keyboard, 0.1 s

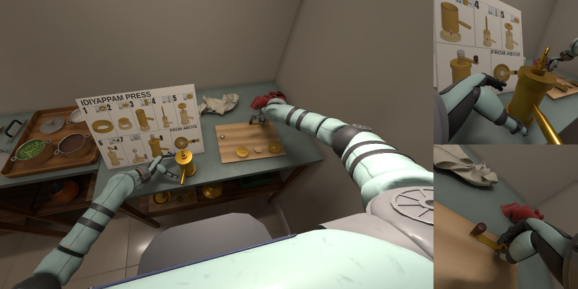R 233 636 573, 0 100 0, 14 0 99, 10, tips 13 26 104, 20 46 105, 6 51 105. L -161 606 308, 83 55 9, 10 0 -99, 81, tips 13 9 103, 20 -88 105, 5 -88 105. Base. Head -13 54. Camera 662, 0 83 56, 100 -1 0

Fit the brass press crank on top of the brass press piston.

R> x10 L> r15 i1 l5
